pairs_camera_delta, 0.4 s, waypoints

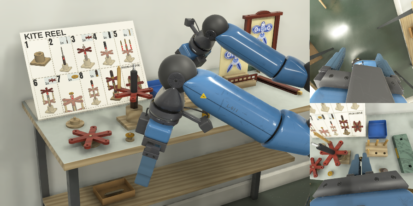R 77 -111 1509, -43 47 77, 78 -24 58, 10. L -16 136 998, -27 86 43, 17 -39 90, 94. Base. Camera 675, 1 -92 -40

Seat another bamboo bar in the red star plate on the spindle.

R: position x=-73 y=+7 z=-55 rotation rx=-0.4 ry=-8.1 rz=-3.5 grip=-10 | L: position x=-1 y=+0 z=+0 | base forward=+0 left=+0 turn_left=+0.0
